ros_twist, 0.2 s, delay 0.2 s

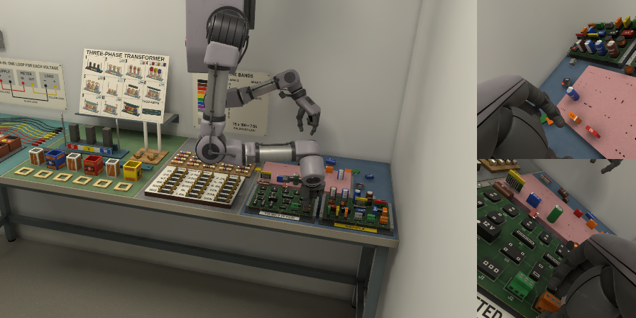R 328 -173 32, 4 6 -100, 22 97 6, 26, tips 14 26 124, 22 67 125, 5 67 125, -11 40 66, -27 37 59. L 371 215 157, 0 0 -100, -82 58 0, 21, tips 15 -21 124, 23 -71 126, 5 -43 74, -11 -40 66, -27 -38 60. Base. Camera 67 -1560 844, 1 91 -42, 100 0 3

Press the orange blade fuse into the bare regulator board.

right_twist: {linear: {x: 0.001, y: 0.000, z: 0.162}, angular: {x: 0.00, y: 0.00, z: 0.00}}
right_gripper: {position: 0.026}
right_thumb: {thumb_x: 0.000, thumb_y: 0.000, thumb_z: 0.000}
right_index: {index_x: 0.000, index_y: 0.000, index_z: 0.000}
right_middle: {middle_x: 0.000, middle_y: 0.000, middle_z: 0.000}
right_ring: {ring_x: 0.000, ring_y: 0.000, ring_z: 0.000}
right_little: {little_x: 0.000, little_y: 0.000, little_z: 0.000}
left_twist: {linear: {x: 0.000, y: 0.000, z: 0.000}, angular: {x: 0.00, y: 0.00, z: 0.00}}
left_gripper: {position: 0.021}
left_thumb: {thumb_x: 0.000, thumb_y: 0.000, thumb_z: 0.000}
left_index: {index_x: 0.000, index_y: 0.000, index_z: 0.000}
left_middle: {middle_x: 0.000, middle_y: 0.000, middle_z: 0.000}
left_ring: {ring_x: 0.000, ring_y: 0.000, ring_z: 0.000}
left_little: {little_x: 0.000, little_y: 0.000, little_z: 0.000}
cmd_vel: {linear: {x: 0.000, y: 0.000}, angular: {z: 0.00}}
